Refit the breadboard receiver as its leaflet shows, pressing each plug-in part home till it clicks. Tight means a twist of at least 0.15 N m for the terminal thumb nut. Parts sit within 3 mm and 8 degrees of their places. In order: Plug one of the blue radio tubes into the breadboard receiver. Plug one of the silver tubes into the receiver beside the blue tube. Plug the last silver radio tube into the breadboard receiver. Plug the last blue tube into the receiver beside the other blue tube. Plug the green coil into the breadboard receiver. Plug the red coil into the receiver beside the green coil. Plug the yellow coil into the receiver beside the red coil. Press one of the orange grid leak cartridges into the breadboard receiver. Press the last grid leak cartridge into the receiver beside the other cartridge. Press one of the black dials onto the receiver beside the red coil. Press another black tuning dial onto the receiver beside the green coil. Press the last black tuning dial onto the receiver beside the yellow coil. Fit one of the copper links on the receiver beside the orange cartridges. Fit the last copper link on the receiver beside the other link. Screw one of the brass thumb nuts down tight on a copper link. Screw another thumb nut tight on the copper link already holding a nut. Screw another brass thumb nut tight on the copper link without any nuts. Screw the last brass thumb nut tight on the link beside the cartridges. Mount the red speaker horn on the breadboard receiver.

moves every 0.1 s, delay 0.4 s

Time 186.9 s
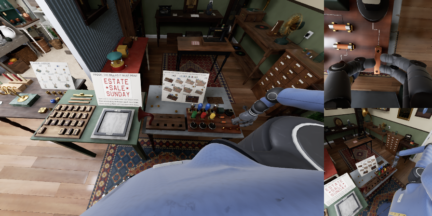C554 R661701358500600502600500495009t500483658i515514660m485514660e695550276 E480554

R500506499e499495510
R499506500e499495510
R499505499e499497508
R500505500t500503499i500496498
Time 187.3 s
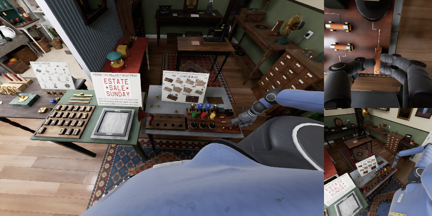C554 R661703358500600502600500495009t500483658i515514660m485514660e695550277 E480554

R500506499
R499500499
hold
hold
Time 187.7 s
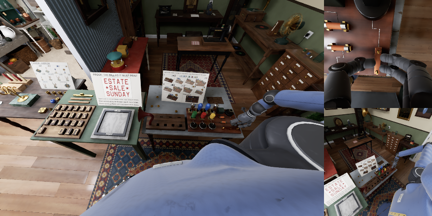C554 R661706358500600502600500495009t500483658i515514660m485514660e694548281 E480554

hold
hold
hold
Ri500497498m500498500
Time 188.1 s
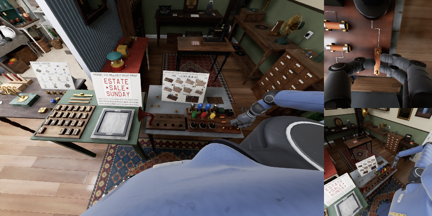C554 R661706358500600502600500495009t500483659i515514660m485514659e694548282 E480554

R499500500t500502499i500499499m500499500
R499499500t500499500i500501500m500501500
Rt500498500i500502500m500502500
R500498499t500496500i500503500m500503500
Rt500496500i500506500m500505500
R499497498m500505500
R499491499
R498483499
R492481502
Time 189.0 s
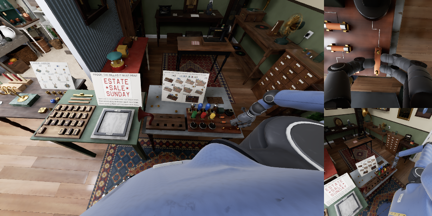C554 R661705358500600502600500495012t500481659i515516660m485516660e694548281 E480554

R484484504
R474487508
R468489510e498505514
R470492510
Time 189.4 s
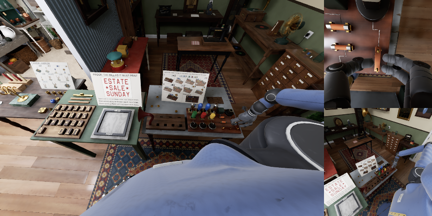C554 R660701358500600502600500495020t500478658i515520660m485520660e695547279 E480554

R475495508
R483497504
R489498502
hold
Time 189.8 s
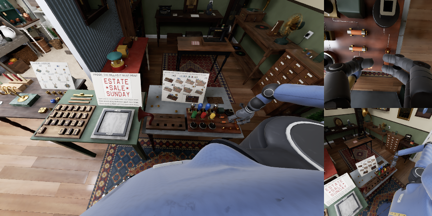C554 R651695362500600502600500495020t500478658i515521660m485521660e694547281 E480554

hold
hold
R499500499t500497503i500503503m500503503
Rt500484513i500517513m500517513
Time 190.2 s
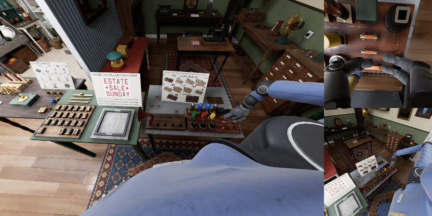C554 R643693364500600502600500495020t500478658i515520660m485521660e694548286 E480554

Rt500461521i500543521m500543521
Rt500440516i500557516m500557516
Ri500552505m500552505
Rt500470499
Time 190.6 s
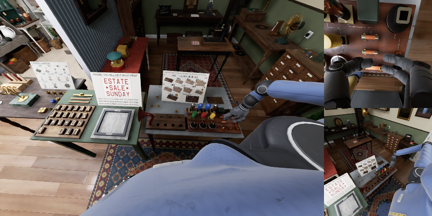C554 R643693364500600502600500495023t500477660i515522661m485522661e693548287 E480554

Rt500485496i500514497m500514497
Ri500505499
Rt500496498
R493496499t500507499i500491500m500492500
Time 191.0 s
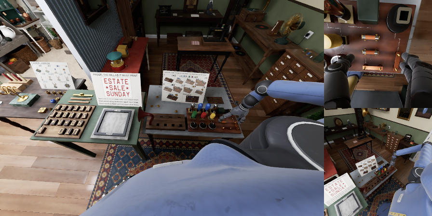C554 R643693364500600502600500495141t500418680i515582680m485582680e693548287 E480554

R480490500t500512500i500488500m500488500
R464483502t500511500i500489500m500489500
R449477504t500509499i500490499m500490499
R440474506t500507499i500489499m500490499e493507529
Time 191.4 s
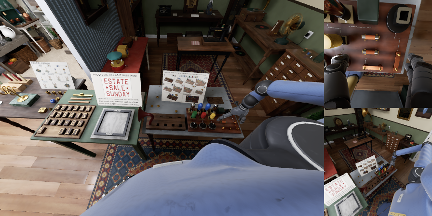C554 R643693364500600502600500495153t500409677i515590678m485590678e693548287 E480554

R436474508t500506500i500489500m500489500
R437474511t500506500i500488500m500488500
R437476512t500507500i500488500m500488500
R436479515t500508500i500488500m500488500
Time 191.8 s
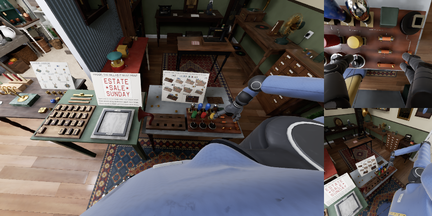C554 R626685365500600502600500495129t500423677i515574678m485574678e692549292 E480554

R436481518t500508500i500488500m500488500
R436484521t500509500i500488500m500488500e467499563
R436487523t500509500i500488500m500488500
R437492525499500500500t500509500i500488500m500488500
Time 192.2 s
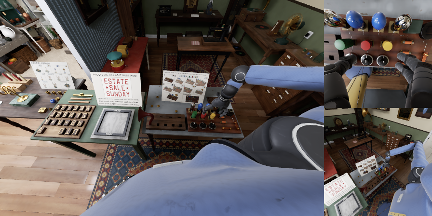C554 R599674370500600502600500495107t500431677i515560678m485560678e686551312 E480554

R438499527t500509500i500495500m500495500
R440508529t500509500i500495500m500495500e452503554
R444518531t500512500i500496500m500496500e450507549
R450531529t500512500e452512542
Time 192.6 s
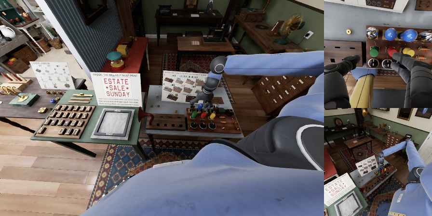C554 R573668379500600502600500495083t500441677i515546678m485546678e671551339 E480554

R460544523500500500500t500502500
R472550517t500504499i500495499m500495499
R484551510t500501500i500499500m500499500
R494545504t500506500i500498500m500498500
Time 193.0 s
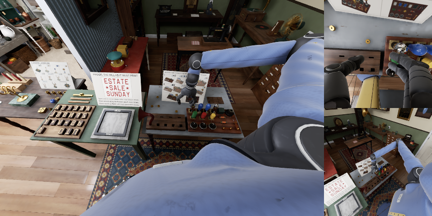C554 R548673392500600500600500495064t500453677i515540678m485540678e649553364 E480554

R499537500t500503500i500502500m500502500
R501527499e499510499
R501518498i500502500
R500510499
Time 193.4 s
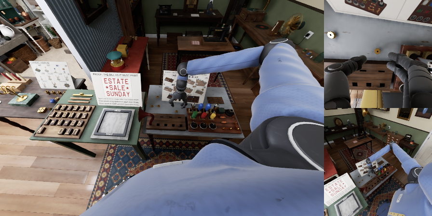C554 R537694398501600499600499495057t500458676i515537678m485537678e633562375 E480554

R500505499
R500502499
hold
hold
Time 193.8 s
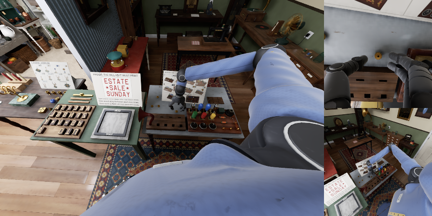C554 R537704398500600500600500495055t500460676i515538678m485538678e630568376 E480554

hold
hold
hold
R500501498
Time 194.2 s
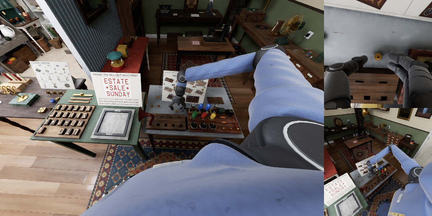C554 R537705398500600500600500495056t500460676i515538678m485538678e630569376 E480554

hold
R500500498
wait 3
R499501499t500505500i500495500m500495500
R497503498
R497504496
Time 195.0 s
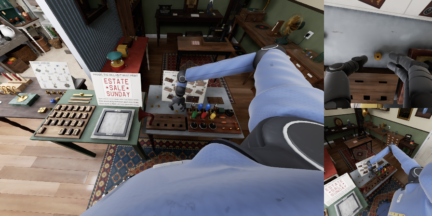C554 R537705398500600500600500495056t500460676i515538678m485538678e630569376 E480554

R498505497t500504500i500495500m500496500
R499505498t500504500i500495500m500496500
R499505499t500504500m500496500
R499505499t500504500i500495500m500496500
R499505499t500504500i500496500m500496500
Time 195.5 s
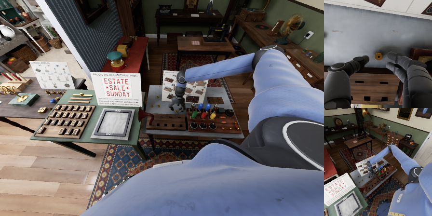C554 R537707397500600500600500495047t500465676i515534678m485534678e630570376 E480554

R500505499t500504500i500496500m500496500
R500505499t500504500i500496500m500496500
R500505499t500504500i500496500m500496500
R499506499t500504500i500496500m500496500
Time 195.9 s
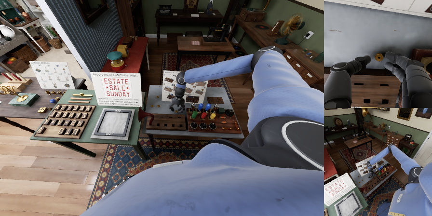C554 R536709397500600500600500495037t500470676i515528678m485529678e629571376 E480554

R499506499t500504500i500496500m500496500
R500505499t500504500i500496500m500496500
R500500499t500504500i500496500m500496500
Ri500496500m500496500
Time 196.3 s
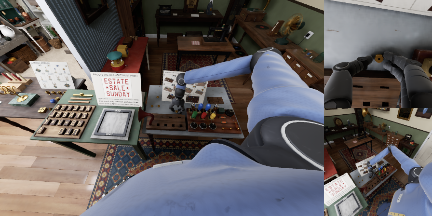C554 R536711398500600500600500495027t500475676i515524678m485525678e629572376 E480554

Rt500504500i500495500m500496500
Rt500499500i500501500m500496500
Ri500501500m500496500
Rt500501500i500499500m500501500
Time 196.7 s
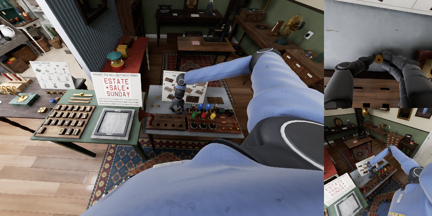C554 R536712398500600500600500495019t500479676i515520678m485520678e629573377 E480554

Rt500505499i500495499m500499499
R500500498t500508498i500493498m500496498
Rt500510496i500491497m500493497
Rt500506498i500494498m500496499
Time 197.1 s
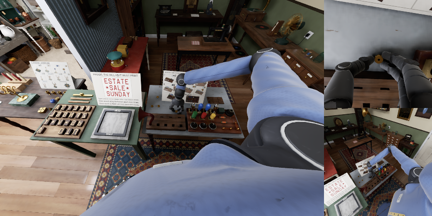C554 R536712398500600500600500495017t500479676i515520678m485517678e628573377 E480554

Ri500493498
hold
hold
R500487499
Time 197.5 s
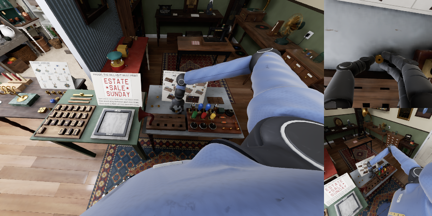C554 R536712397500600500600500495013t500482676i515518678m485516677e628573376 E480554

R501471497500499500500
R506454490
R513445482t500507497i500493497
R521444474499499500500t500508497i500492497m500496499e533472480
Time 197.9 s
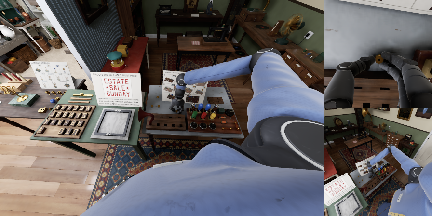C554 R537711397500600500600500495013t500481676i515518678m485516677e628573376 E480554

R528449470i500491497e539471474
R538457469499499499500t500508497m500495498
R546465470499498499500
R554477473
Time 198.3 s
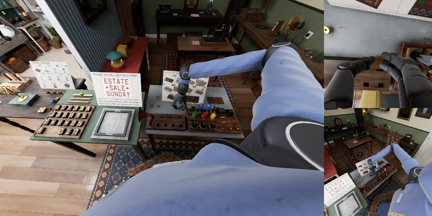C554 R541691392500600501600500496013t500481676i515518678m485516677e636565373 E480554

R560487478499499500500
R564496483499498500500
R565502486t500507498i500493498m500497500
R565506488499499499500t500506498m500498500
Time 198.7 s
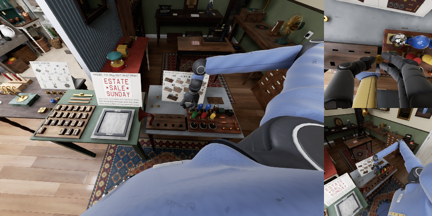C554 R558674381500600501600501499013t500482676i515518678m485515677e654555359 E480554

R564508490500499499500i500494498
R565509491500498499500t500505499
R566509490t500506498i500493497
R565510490500499500500i500492497m500496498e521496442
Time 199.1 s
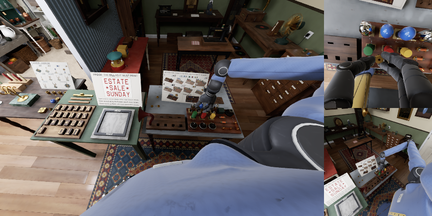C554 R585673375499600500600501501013t500482676i515518678m485516678e675553334 E480554

R564510490500498500500t500508497e517498445
R564510490i500492497m500495498e514498449
R563510489501499499500e511495455
R560512488501499499500e508495459
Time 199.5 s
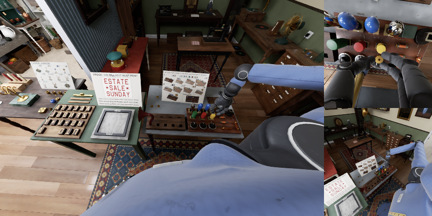C554 R613677372500600499600500503013t500481676i515518678m485516678e687550310 E480554

R556513487e506496467
R546514490e505496477
R536516492500499499500e503497486
R522519495m500497499e501499497
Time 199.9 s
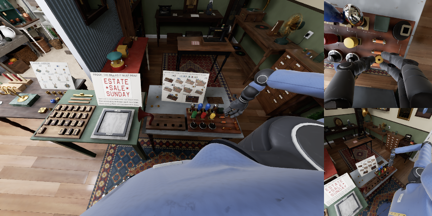C554 R640681368499600500600501505013t500482676i515518678m485515677e693549289 E480554

R509521497m500496499e499501505
R502517498
R500512498
R499506499t500507498i500493498m500497499
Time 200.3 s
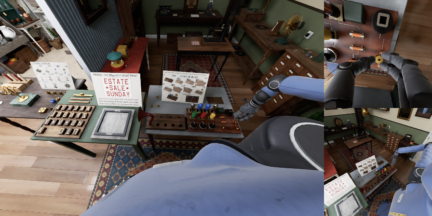C554 R658688365500600500600501506013t500482676i515518678m485515677e695548279 E480554

R499503499t500505498i500494498m500498499
R499501499
hold
hold
